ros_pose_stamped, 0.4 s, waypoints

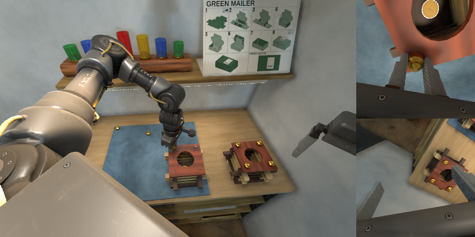R 404 -157 468, 0 0 -100, 19 98 0, 110. L 432 265 170, 0 0 -100, -100 -8 0, 24. Base. Head 32 46. Camera 119 42 762, 59 37 -72, 53 -85 0
right_pose: {position: {x: 0.4035, y: -0.1573, z: 0.4679}, orientation: {x: 0.098, y: 0.995, z: 0.001, w: 0.000}}
right_gripper: {position: 0.1100}
left_pose: {position: {x: 0.4317, y: 0.2654, z: 0.1704}, orientation: {x: 0.734, y: -0.679, z: 0.000, w: 0.001}}
left_gripper: {position: 0.0244}
base: {forward: 0.0000, left: 0.0000, turn_left: 0.000}
head: {pan: 0.555, tilt: 0.800}

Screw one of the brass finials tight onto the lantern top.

right_pose: {position: {x: 0.4038, y: -0.1565, z: 0.4680}, orientation: {x: 0.098, y: 0.995, z: 0.001, w: 0.000}}
left_pose: {position: {x: 0.4318, y: 0.2657, z: 0.1698}, orientation: {x: 0.582, y: -0.813, z: 0.000, w: 0.001}}
left_gripper: {position: 0.0156}
